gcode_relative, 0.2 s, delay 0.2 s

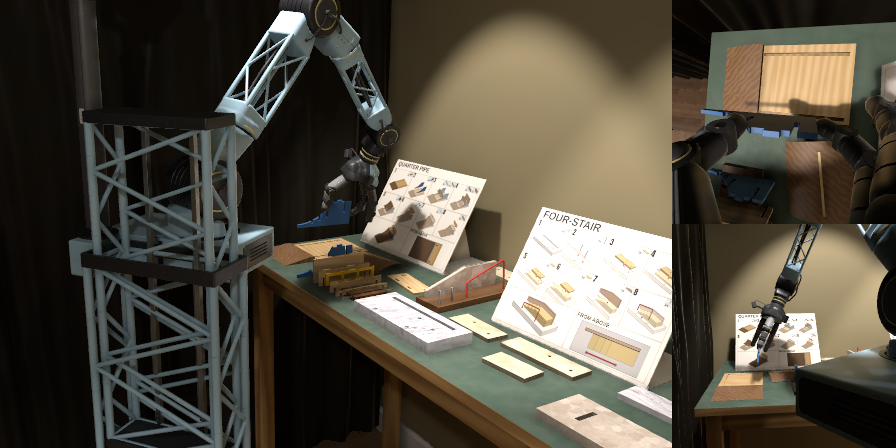R 686 -86 1007, 6 48 -88, 79 -56 -25, 76, tips 0 -54 175, 30 94 176, 0 45 178, -30 94 176. Camera -1328 -897 1505, 90 37 -25, 38 -92 1

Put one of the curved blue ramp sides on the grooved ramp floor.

G91 G1 X38.0 Y19.9 Z-2.7 A1.8 B-1.0 C-0.1 S60.9
